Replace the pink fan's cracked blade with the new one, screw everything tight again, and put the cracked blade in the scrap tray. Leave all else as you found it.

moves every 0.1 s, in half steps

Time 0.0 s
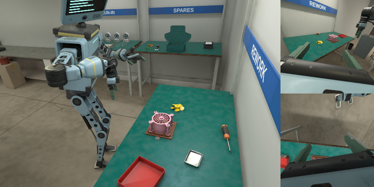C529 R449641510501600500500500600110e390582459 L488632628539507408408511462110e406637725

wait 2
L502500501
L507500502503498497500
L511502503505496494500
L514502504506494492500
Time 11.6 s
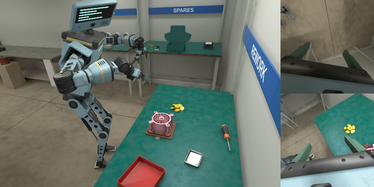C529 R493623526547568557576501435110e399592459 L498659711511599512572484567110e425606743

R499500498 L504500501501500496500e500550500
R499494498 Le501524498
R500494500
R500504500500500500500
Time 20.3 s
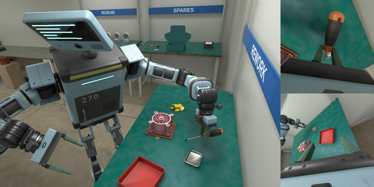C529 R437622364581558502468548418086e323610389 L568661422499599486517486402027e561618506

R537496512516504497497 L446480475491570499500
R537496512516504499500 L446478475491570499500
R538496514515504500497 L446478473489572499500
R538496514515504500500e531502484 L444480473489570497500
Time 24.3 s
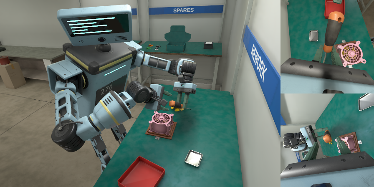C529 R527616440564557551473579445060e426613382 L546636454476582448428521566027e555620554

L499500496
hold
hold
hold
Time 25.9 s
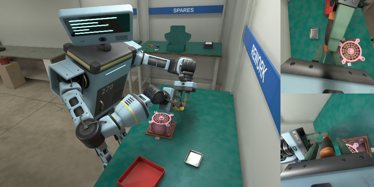C529 R541630454562559551472578444060e442619391 L547636456477583448427521565027e554619556

R499500498500500500460
R499500498500500500460
R500500500500500500460
R500498500500500500460
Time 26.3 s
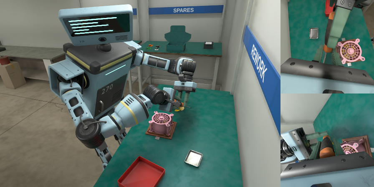C529 R541630454562559551472578444032e442619391 L547636456477583448427521565027e554619556

R500498500500500500468
hold
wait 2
L500500500500500500528
hold
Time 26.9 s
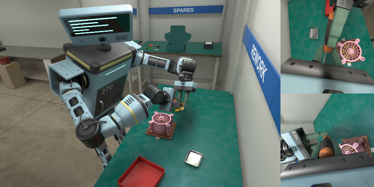C529 R541630454562559551472578444031e442619391 L547636456477583448427521565028e554619556

hold
hold
hold
hold
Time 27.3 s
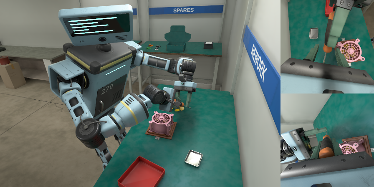C529 R541630454562559551472578444031e442619391 L547636456477583448427521565055e554619556

L504486513
L512458534
L521458561502488501500
L523492581510468505500
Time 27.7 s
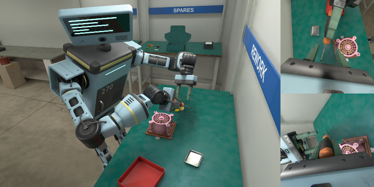C529 R541630454562559551472578444031e442619391 L550630465480583448423519561055e556616561

R492494500499508511500 L522526592513454509500
R479484498497518532500 L523542595513448509500
R470476499498528547500 L522548600511446509500
R470476499497532551500 L522550600509446508500
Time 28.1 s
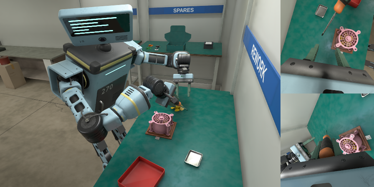C529 R537626454553574542446568450031e446612391 L555639486494587451404510528055e553617582

R470480499495534552500 L522550600507446508500
R473482502492536549500 L522550598505446509500
R476486503491540545500e541436525 L522548598502446508500
R476490505488542543500 L522548600500444506500
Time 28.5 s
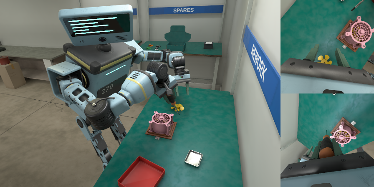C529 R531623454532591526415540466031e454599395 L560649507509588454401504488055e544614605

R478496505486542542500 L522548600497444505500
R483506507483542541500 L522548598495446506500
R488520510480544537500 L517536576497458503500
R491532513477544534500 L507516538499480502500
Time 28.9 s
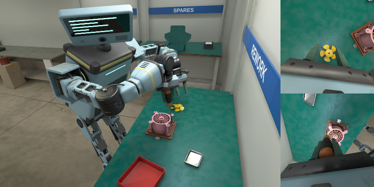C529 R528626456509599506401509493031e464590405 L564658525522587457411501455055e533602622

R497530509483534526500e532478544 L502504508
R499516502491516513500 L500502500500500500500
hold
hold
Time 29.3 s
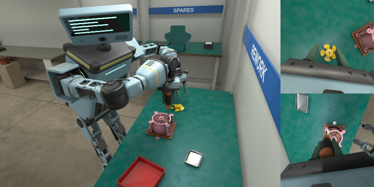C529 R527629457500600500400500504031e468587411 L564658525522587457411500455055e532601623

hold
R493500511
R487500519
R490500514
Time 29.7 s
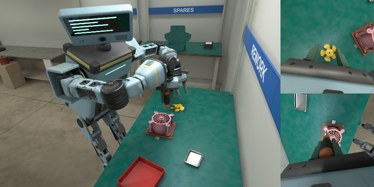C529 R526629459500600500400500504031e468587410 L564658525522587457411500455055e532601623

R495498506
hold
hold
R508500485502502501500
R515500474505502503500
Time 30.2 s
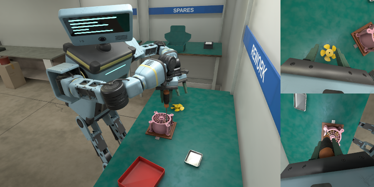C529 R526629459500600501400500504031e468587410 L564658525522587457411500455055e532601623

R511504480505500503500
R505506494
R501508504
R502510506
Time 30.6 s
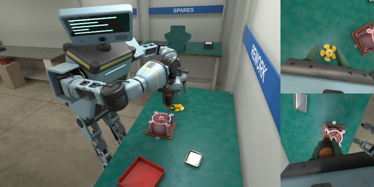C529 R528630456498600503400498504031e468589410 L564658525522587457411500455055e532601623

R501516502
R500518500500492500500
R499512498501452502500
R499510498501408502500
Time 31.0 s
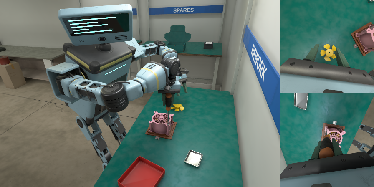C529 R528632457498600503401498490031e468590410 L563658525522587457411500455055e532601623

R499508498501386502500
R499508498499382502500
R499508498499382502500
R499508498501382502500
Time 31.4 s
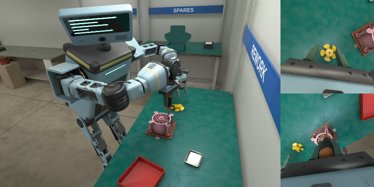C529 R528632457497600500442498419031e469590411 L564658526522587457411500455055e532601623

R499506498501380502500
R500506500499380502500
R500506500499380502500
R502506499499380502500
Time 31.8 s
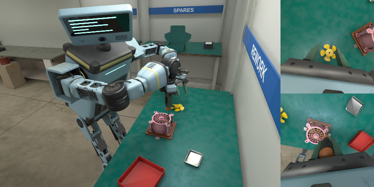C529 R528632456498600497525498403031e469590411 L564658525522587457411500455055e532601623

R501506498501382502500
R501506498501382502500
R502506499501382502500
R500506500499380502500 L502500499
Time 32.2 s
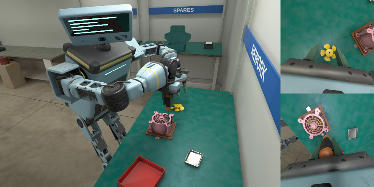C529 R528632456500600497590498456031e469590411 L564658525522587457411500455055e532601623

R500506500499380502500
R502506499501382502500
R502506499501382502500
R500506500501382502500
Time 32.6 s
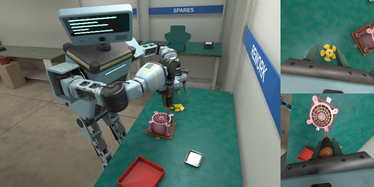C529 R528632456503600498592498540031e468590410 L564658525522587457411500455055e532601623

R501506502499380502500
R501506502499380502500
R500506500501382502500
R500506500501390502500
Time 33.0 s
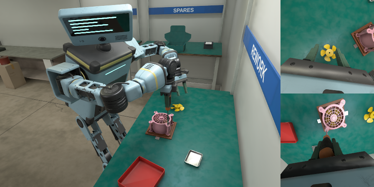C529 R528632457503600501529498596031e467591409 L564658526522587457411500455055e532601623

R500506500500428500500
hold
hold
hold
R500498500
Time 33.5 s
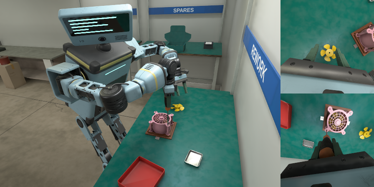C529 R528632457503600502497498600031e467591409 L564658525522587457411500455055e532601623

R500492500500508500500
R502490499500548500500
R502492499499590498500
R500498500499612498500
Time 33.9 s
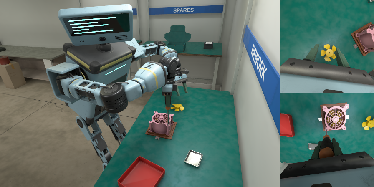C529 R528631456504600501531498595031e467590409 L564658525522587457411500455055e532601623

R498500499499616498500
R499500498499618498500
R500498500501618498500
R500500500501618498500
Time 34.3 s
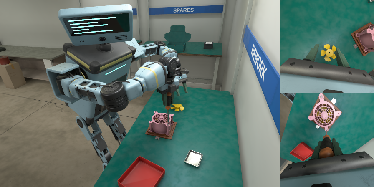C529 R528631456503600498593498538031e468589410 L564658525522587457411500455055e532601623

R498500499499618498500
R498500499499618498500
R498500501499618498500
R500500500501616498500e501478504
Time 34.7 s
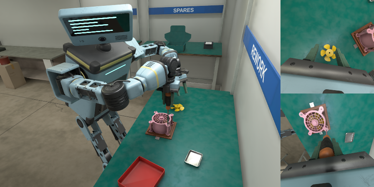C529 R528631456500600496589498454031e469589411 L564658525522587457411500455055e532601623

R500500500501616498500e498470501
R498498499499618498500
R498500501499618498500
R501498502499618498500
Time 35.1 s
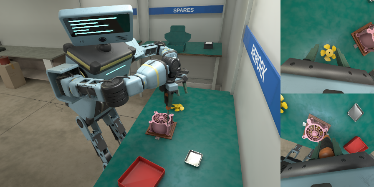C529 R527631456497600497522498403031e469585411 L564658525522587457411500455055e532601623

R501500502501618498500
R501500502501618498500
R500500500499618498500
R500500500500618500500
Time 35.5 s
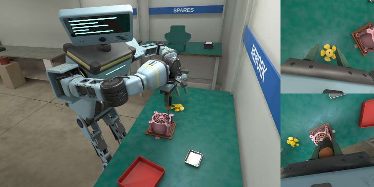C529 R527631457497600501440498420031e468584411 L564658525522587457411500455055e532601623

R500500500499618498500e494488495
R500500500499618498500
R501502502501608498500
R500510500502570499500
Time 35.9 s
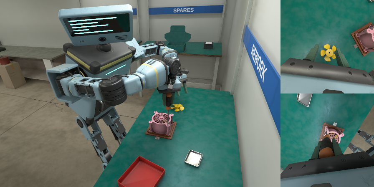C529 R528631457498600503400498492031e467582410 L564658525522587457411500455055e532601623

R500516500500518500500
R500512500498456501500
R500508500499408502500
R499508498501386502500
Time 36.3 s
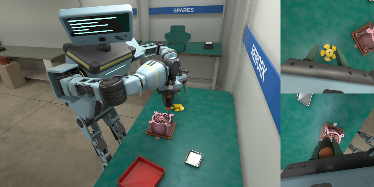C529 R527632457498600502404498471031e467583410 L564658526522587457411500455055e532601623

R499508498501380502500
R499508498501380502500
R499508498499380502500
R499508498499380502500
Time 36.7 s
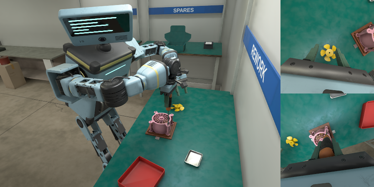C529 R527632457497600500460499408031e468585411 L564658525522587457411500455055e532601623

R499508498499380502500
R501508498499380504500
R501508498499380504500
R501508498499380502500
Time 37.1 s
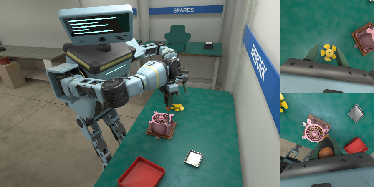C529 R528632456498600497544498410031e469586411 L564658525522587457411500455055e532601623

R499508498499380502500
R501508498499380502500
R501508498499378502500
R501508498499380502500
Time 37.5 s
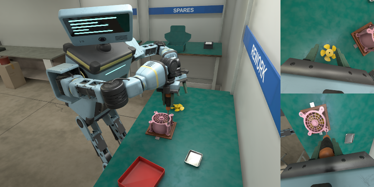C529 R528632456501600497597498476031e468587410 L564658525522587457411500455055e532601623

R501508498499380502500
R502508499499380502500
R502508499499380502500
R502508499499380502500
